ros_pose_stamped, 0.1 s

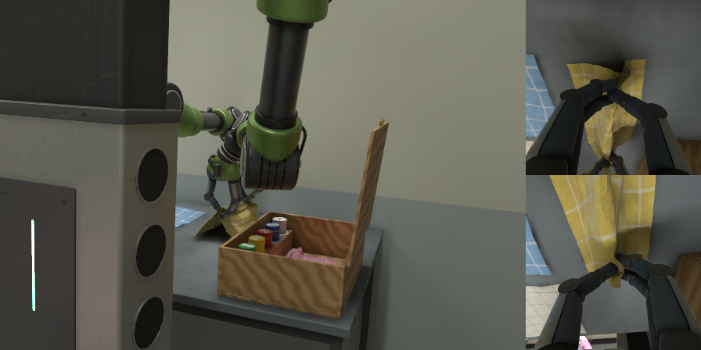R 550 89 872, -1 -1 -100, 0 -100 1, 0, tips 0 -2 140, 12 10 145, -12 10 145. L 729 90 871, 0 0 -100, 0 -100 0, 0, tips 0 0 140, 12 -3 144, -12 -3 143. Base. Camera -559 -438 1200, 92 35 -18, 36 -93 5
right_pose: {position: {x: 0.5501, y: 0.0890, z: 0.8725}, orientation: {x: 1.000, y: 0.000, z: -0.003, w: 0.004}}
right_gripper: {position: 0.0000}
right_thumb: {thumb_x: 0.0000, thumb_y: -0.0017, thumb_z: 0.1401}
right_index: {index_x: 0.0115, index_y: 0.0095, index_z: 0.1445}
right_middle: {middle_x: -0.0115, middle_y: 0.0096, middle_z: 0.1446}
left_pose: {position: {x: 0.7290, y: 0.0902, z: 0.8713}, orientation: {x: -1.000, y: -0.001, z: 0.002, w: 0.001}}
left_gripper: {position: 0.0000}
left_thumb: {thumb_x: 0.0000, thumb_y: 0.0001, thumb_z: 0.1400}
left_index: {index_x: 0.0115, index_y: -0.0029, index_z: 0.1439}
left_middle: {middle_x: -0.0115, middle_y: -0.0035, middle_z: 0.1434}
base: {forward: 0.0000, left: 0.0000, turn_left: 0.000}

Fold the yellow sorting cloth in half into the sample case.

right_pose: {position: {x: 0.5508, y: 0.0893, z: 0.9048}, orientation: {x: 1.000, y: 0.000, z: -0.002, w: 0.003}}
right_thumb: {thumb_x: 0.0000, thumb_y: 0.0109, thumb_z: 0.1328}
right_index: {index_x: 0.0115, index_y: -0.0043, index_z: 0.1383}
right_middle: {middle_x: -0.0115, middle_y: -0.0038, middle_z: 0.1386}
left_pose: {position: {x: 0.7320, y: 0.0897, z: 0.9055}, orientation: {x: -1.000, y: -0.001, z: -0.007, w: 0.000}}
left_thumb: {thumb_x: 0.0000, thumb_y: -0.0116, thumb_z: 0.1332}
left_index: {index_x: 0.0115, index_y: 0.0093, index_z: 0.1377}
left_middle: {middle_x: -0.0115, middle_y: 0.0085, middle_z: 0.1373}
base: {forward: 0.0001, left: -0.0001, turn_left: 0.000}
